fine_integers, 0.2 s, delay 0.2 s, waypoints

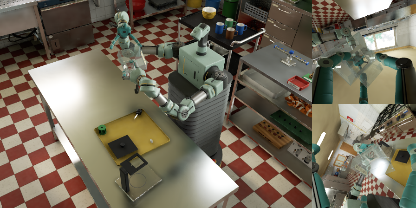R 480 -188 547, 38 91 -16, -4 -16 -99, 142, tips 0 -104 131, 90 52 133, -90 52 133. L 549 -19 467, -9 -98 -15, 96 -5 -26, 66, tips 0 38 145, 36 -22 146, -36 -22 146. Base. Camera 1201 1250 1453, -41 -63 -66, -84 55 0
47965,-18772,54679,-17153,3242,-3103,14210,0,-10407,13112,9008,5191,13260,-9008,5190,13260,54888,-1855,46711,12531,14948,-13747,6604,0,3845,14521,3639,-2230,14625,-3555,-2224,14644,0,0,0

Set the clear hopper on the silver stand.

47970,-18745,54686,-17158,3243,-3102,14210,0,-10368,13164,9041,5200,13236,-9041,5200,13236,55063,-3046,49911,10413,15980,-14743,4903,0,2767,14310,1040,-1430,13925,-1053,-1230,13844,39,-58,-8
